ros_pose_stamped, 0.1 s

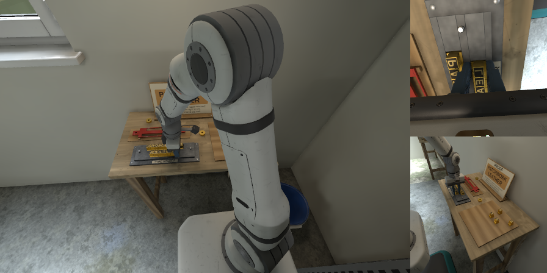R 426 216 832, 1 0 -100, -100 4 -1, 24. Camera 1 141 1419, 64 -7 -76, -11 -99 0
pose: {position: {x: 0.4263, y: 0.2160, z: 0.8317}, orientation: {x: -0.695, y: 0.719, z: -0.002, w: 0.004}}
gripper: {position: 0.0243}

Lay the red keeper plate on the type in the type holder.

pose: {position: {x: 0.4264, y: 0.2160, z: 0.8390}, orientation: {x: -0.694, y: 0.720, z: -0.002, w: 0.005}}
gripper: {position: 0.0303}
